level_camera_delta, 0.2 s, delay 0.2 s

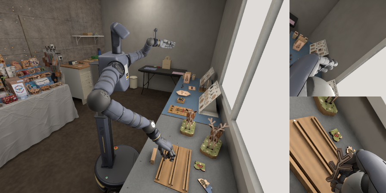R 138 653 557, -1 99 -17, 100 0 -8, 0, tips 17 42 122, 22 59 123, 5 56 121, -12 81 121, -27 83 109. L 268 75 1318, 95 14 -29, -29 0 -96, 96, tips 15 12 123, 21 -106 124, 4 -106 125, -13 -107 122, -28 -104 102. Base. Camera 744, 1 43 90, 100 -3 0

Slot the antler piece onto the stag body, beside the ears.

R544434557501466500499t501518491i499491497m500493496r500499500l500500500 L500500500 B500500500
